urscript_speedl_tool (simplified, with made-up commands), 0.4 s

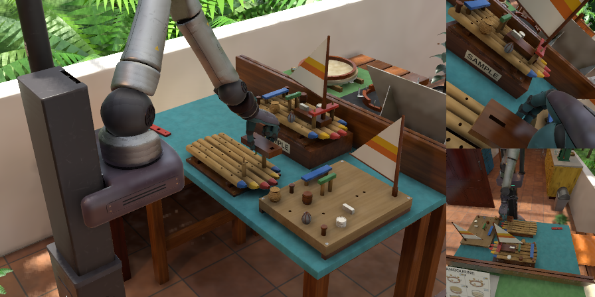R 91 829 1446, 0 100 0, 81 0 59, 47, tips 15 16 124, 24 77 126, 6 78 125, -10 42 56, -22 41 51. Base. Camera 986, -1 50 86, 100 3 0

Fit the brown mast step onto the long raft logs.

speedl(in_tool([0.111, -0.011, 0.127, 0.00, 0.00, 0.00]), a=5)
rq_move(169)
set_thumb([0.000, 0.000, 0.000])
set_index([0.000, 0.000, 0.000])
set_middle([0.000, 0.000, 0.000])
set_ring([0.000, 0.000, 0.000])
set_little([0.000, 0.000, 0.000])
set_base([0.000, 0.000, 0.000])
